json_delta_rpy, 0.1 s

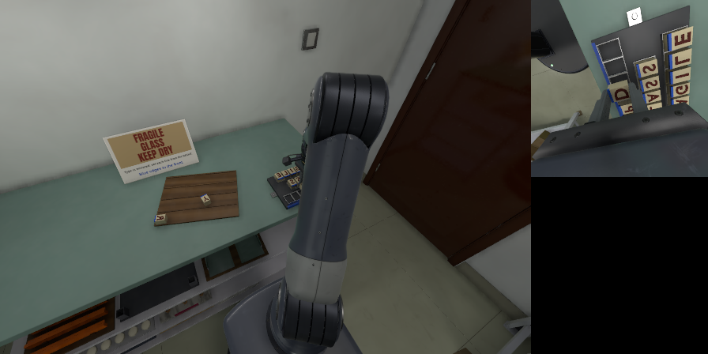R 412 -251 921, 0 0 -100, 100 -1 0, 34. Base. Head -26 47. Camera 12 117 1522, 61 -31 -73, -45 -90 0

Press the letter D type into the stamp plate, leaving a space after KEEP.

{"arm": {"position": {"x": 0.8, "y": 1.2, "z": -3.3}, "grip": 0.22}}
